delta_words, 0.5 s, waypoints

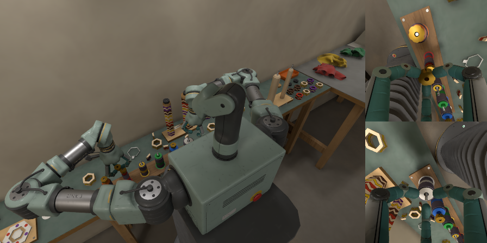R 12 766 709, -1 100 1, -49 1 -87, 29, tips 0 -23 132, 19 11 132, -20 11 132. L -341 770 517, -1 100 0, -68 0 74, 24, tips 0 21 131, 17 -9 132, -17 -9 131. Base. Camera 924, -5 69 72, 100 7 0

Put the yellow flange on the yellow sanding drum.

R right 117 down 33 away 66 tipaway 1 open 1t500500500i501501501m498501500 L right 105 up 3 away 66 ccw 51 close 14t500495498i493504496m507504496 B500500500
